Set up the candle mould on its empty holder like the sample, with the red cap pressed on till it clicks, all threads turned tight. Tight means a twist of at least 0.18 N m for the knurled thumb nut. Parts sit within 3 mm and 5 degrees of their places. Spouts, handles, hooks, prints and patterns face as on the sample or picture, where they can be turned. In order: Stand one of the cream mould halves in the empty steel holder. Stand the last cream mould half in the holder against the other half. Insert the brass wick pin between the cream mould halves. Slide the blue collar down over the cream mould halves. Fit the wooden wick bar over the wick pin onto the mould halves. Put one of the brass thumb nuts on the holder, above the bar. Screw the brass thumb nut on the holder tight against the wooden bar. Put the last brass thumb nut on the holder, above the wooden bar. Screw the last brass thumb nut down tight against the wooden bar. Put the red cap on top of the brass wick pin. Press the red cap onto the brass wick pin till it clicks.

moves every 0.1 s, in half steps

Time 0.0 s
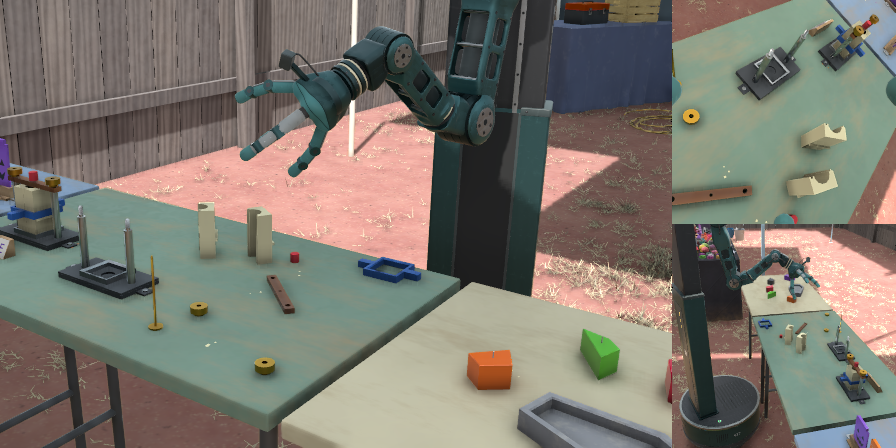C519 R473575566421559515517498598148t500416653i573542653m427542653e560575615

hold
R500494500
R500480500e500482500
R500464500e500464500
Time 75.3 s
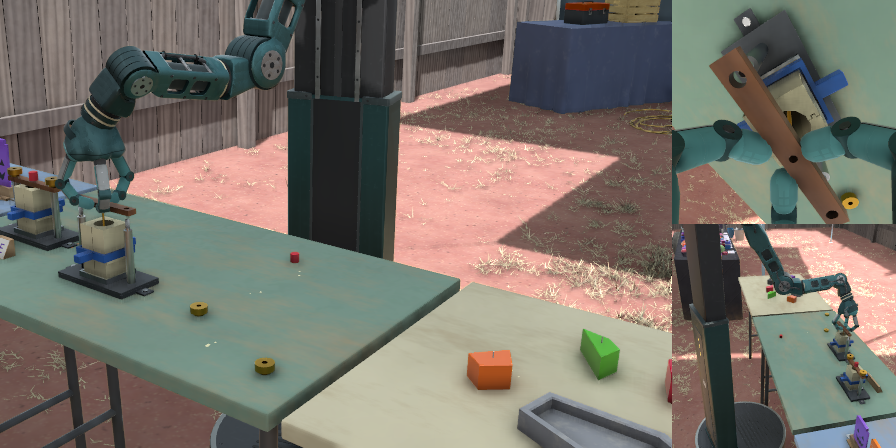C519 R403608574500600500600500492021t500482636i518511636m485509635e464552622

hold
R500504500499500503500
R499508498
hold
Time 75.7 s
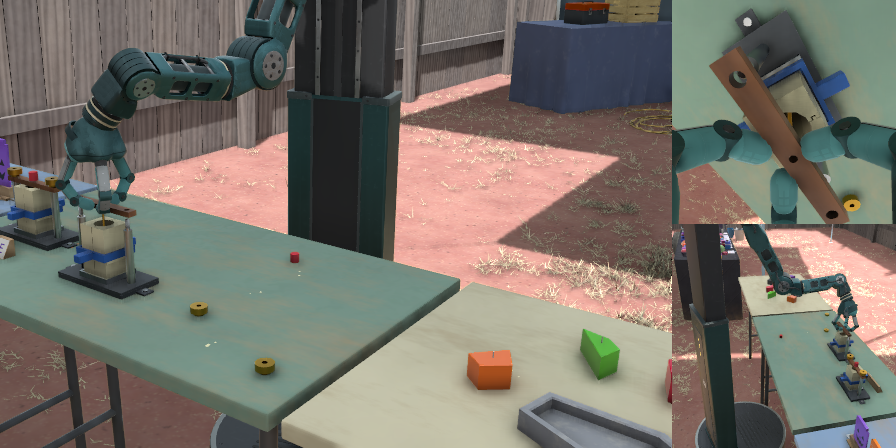C519 R403609574499600500600501492021t500482636i518511636m485509635e465553622

hold
hold
R500502500498500501500
R500506500
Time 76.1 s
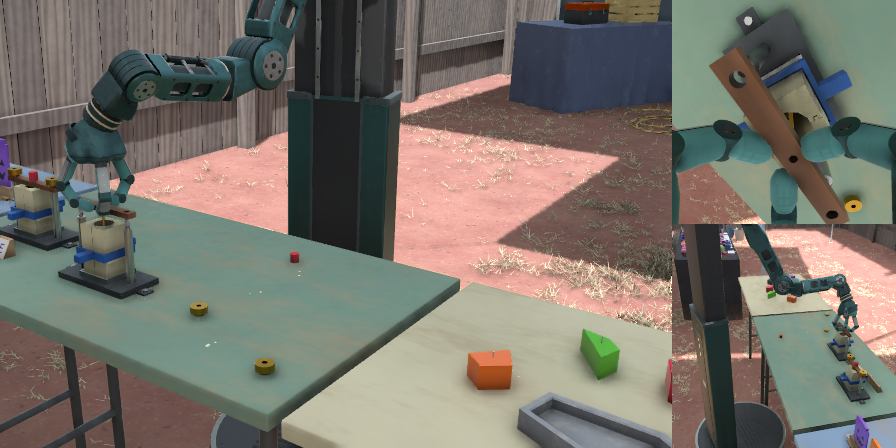C519 R403610574499600499600501492021t500482636i518511636m485509635e465553622

R500510500498500501500
R500510500
hold
hold
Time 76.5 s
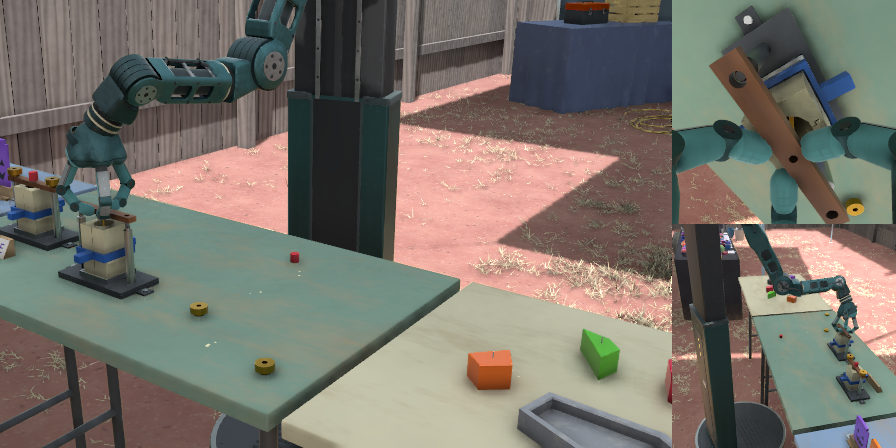C519 R403611574498600499600502492021t500482636i518511636m485509635e465553623

hold
R500504500
R500510500
R500514500
R500514500
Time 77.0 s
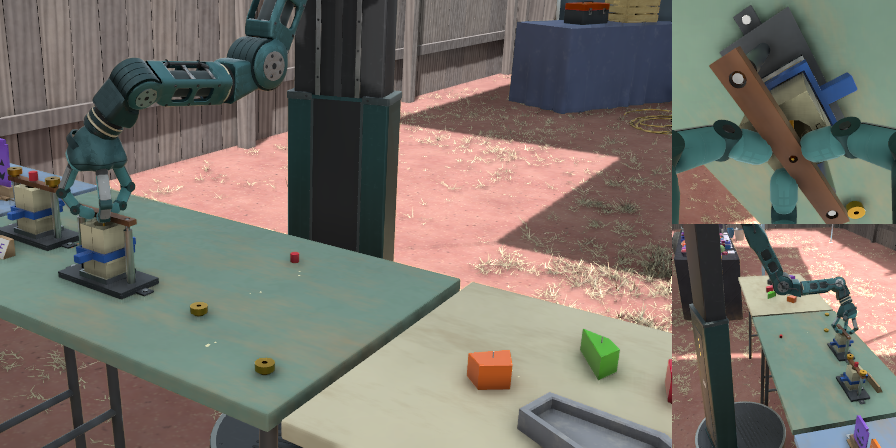C519 R403613574498600499600502492021t500482636i518511636m485509635e465553623

R500512500
R500508500
R500504500
hold
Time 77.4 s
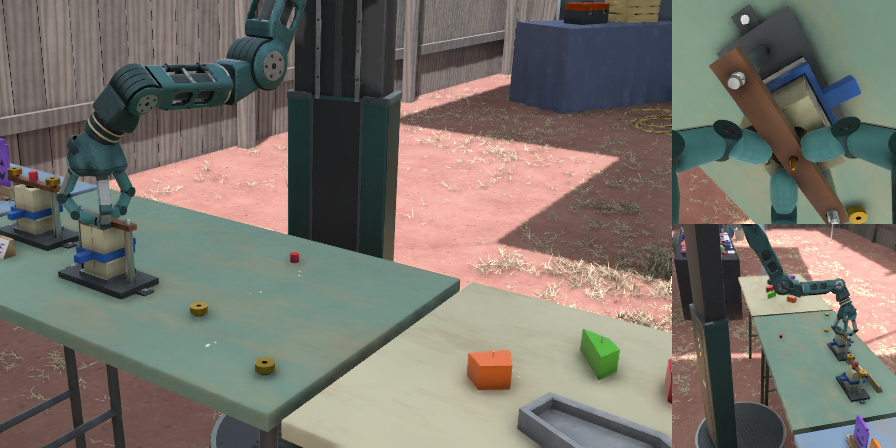C519 R403615574498600499600502492021t500482636i518511636m485509635e465553623

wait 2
Rt500501499i495497498
Rt500497500i499499499m498501500
Rt500493501i503502500m494503501
Rt500492501i504503500m493504501
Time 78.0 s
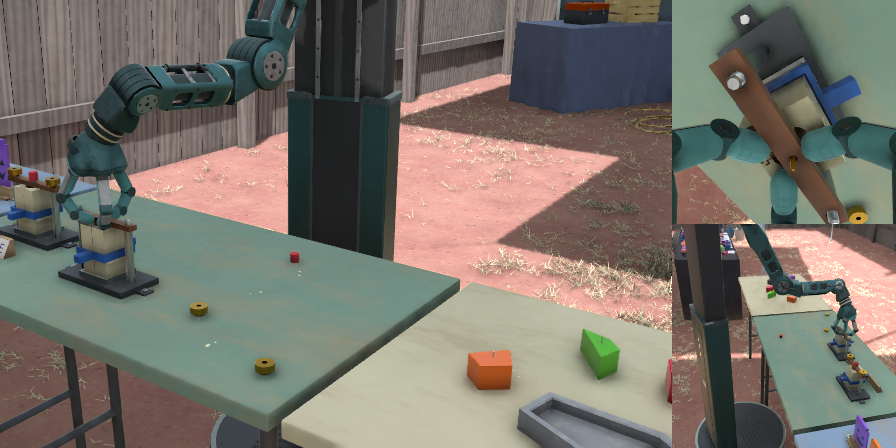C519 R403615574498600499600502492025t500479636i519511636m483510636e465553623

Rt500494500i504503500m493504501
Rt500497500m496502500
hold
hold
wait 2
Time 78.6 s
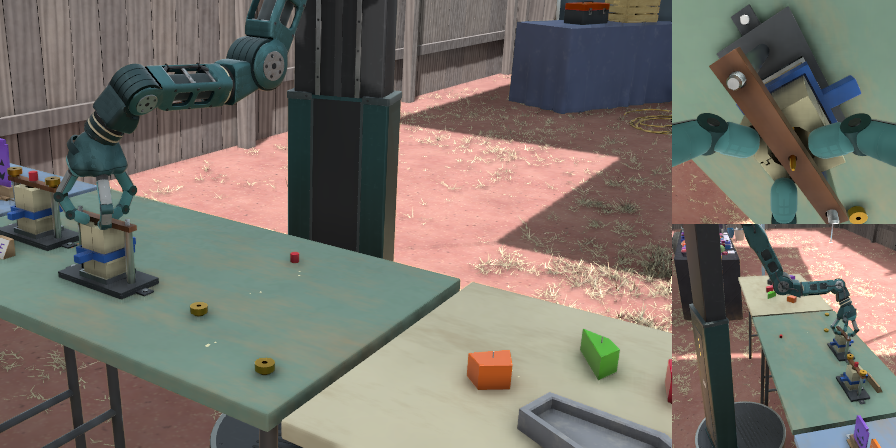C519 R403615574498600499600502492037t500473636i523513636m477513636e465553623

R500488500
R500476500
R500470500
R500474500
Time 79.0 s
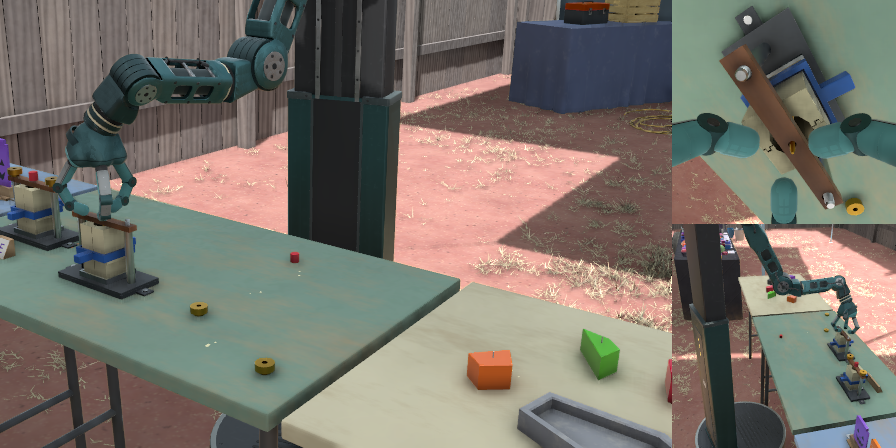C519 R403610574498600498600502492037t500473636i523513636m477513636e465553623

R500484500
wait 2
R500500500
Ri500500501m500500501
Rt500494506i505503506m495503506
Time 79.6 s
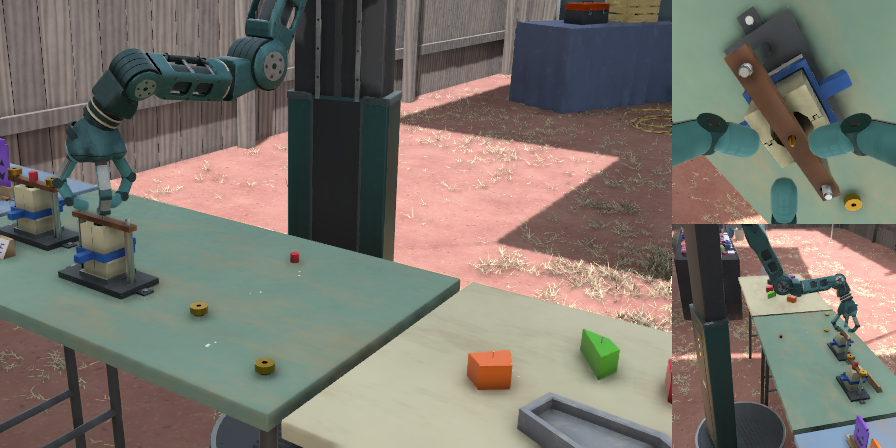C519 R403609574498600499600502492038t500473637i523514637m476514637e465553623

Rt500478514i521512515m479512515
Rt500461516i533519516m467519516
Rt500455510i539523510m461523510
Rt500465503
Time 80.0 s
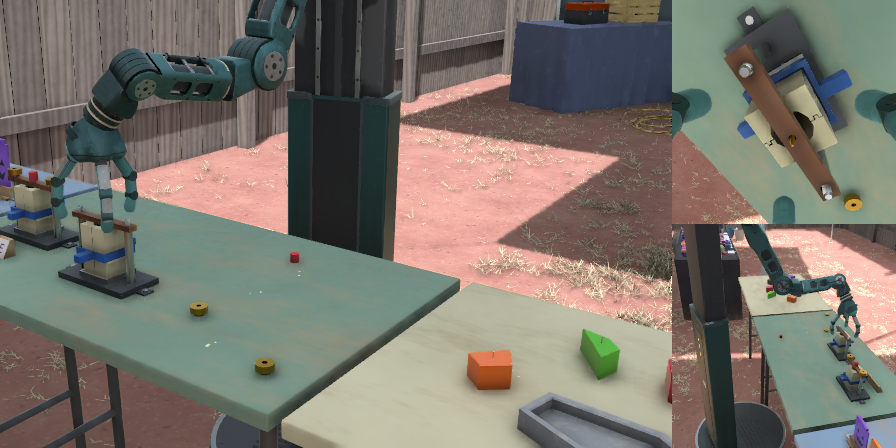C519 R403609574498600499600502492124t500429654i561535654m439535654e465553623

Rt500480498i518511498m482511498
Rt500492498
hold
hold
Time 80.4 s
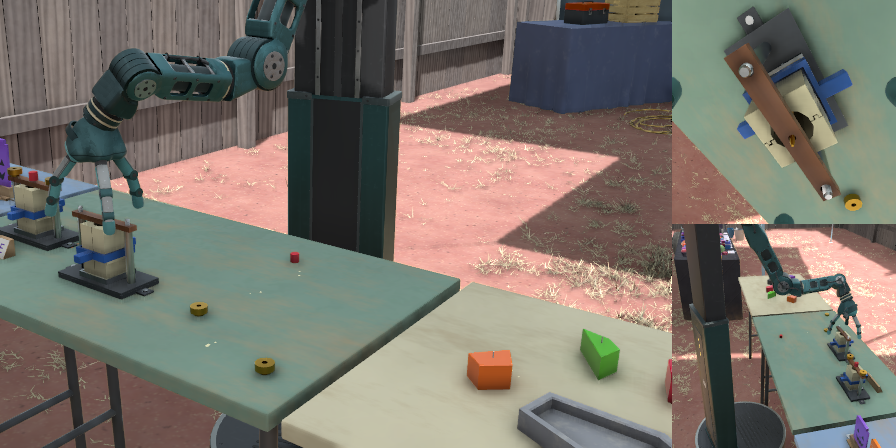C519 R403609574498600499600502492148t500416652i572542652m428542652e465553623

Rt500502500i498499500m503499500
Rt500511502i491495502m509495502
Rt500533507i478487505m522487505
Rt500533506i478487504m522487504
